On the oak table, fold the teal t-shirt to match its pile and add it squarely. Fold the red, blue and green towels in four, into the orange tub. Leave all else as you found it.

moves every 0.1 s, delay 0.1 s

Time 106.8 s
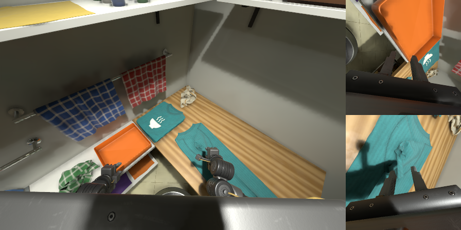C552 R547673320498579561498439579036e596640245 L422670292499579562498438579036e366617228 E498552

hold
hold
hold
hold
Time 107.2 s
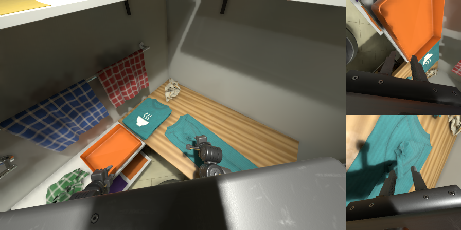C553 R536673325491579561489439578036e594639257 L416670283491579561489438578036e367616213 E491554

hold
R501501503500499499500 L499500504500499499500
R501501507499499498500e495502500 L497501509500498497500e491493507
R501502510499498496500e490504499 L496501513499496495500e487489510
R500502512498498496500e487504500 L497501516499495494500e484486515
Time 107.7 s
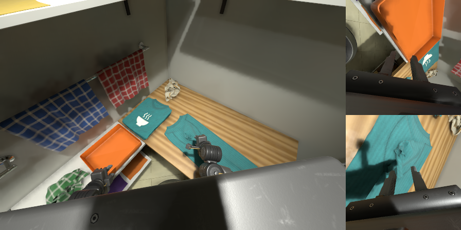C553 R536673327492579561487439578036e594639258 L416670284491579561487439578036e366615214 E491554

R501503514498497494500e484504502 L499501518499495492500e482484523
R501504517498496493500e480506502 L501502520499494491500e479480529
R501504518498496493500e476507504 L502502521498493490500e478476534
R501504520498496492500e474506508 L503502522498492489500e478473536
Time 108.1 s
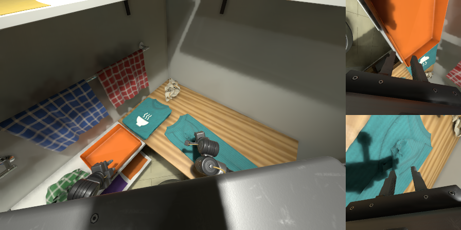C553 R537674332495581558479442579036e587641258 L415671291495580559475441577036e360610222 E491554

R501504521497495491500e471505511 L505502523498492488500e481473537
R501505523497495491500e459506505 L506503523498491487500e485475537
R501505523497495490500e448506500 L507503524498490487500
R501506523497495489500e446503502 L508503524497490486500
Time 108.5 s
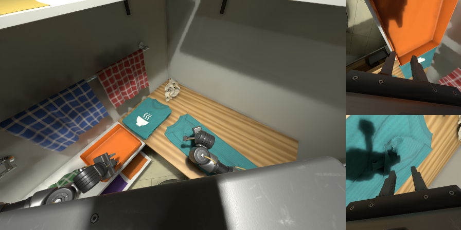C554 R537676341501584555468448579036e575644261 L417672301500582558457448574036e353600236 E491554

R501505524497495489500e452499509 L511503524497490485500
R501505525496494489500e461496515 L512504524497489485500
R501505524496494489500e470495520 L515504524497489485500
R501505525497494489500e475493522 L517503524497488485500
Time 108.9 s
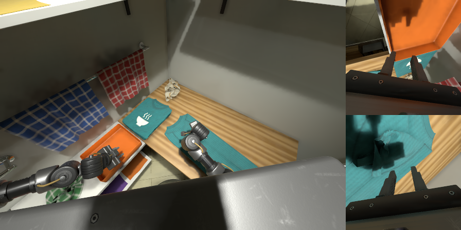C553 R538678350509586551455458579036e557644264 L421673311508583555438461568036e353597248 E491554

R500505525497494488500 L519503522498488485500
R499504525497494489500 L520502521498489485500
R499504525496496491500 L523503521497493489500
R498504527496498493500 L527503522497497494500
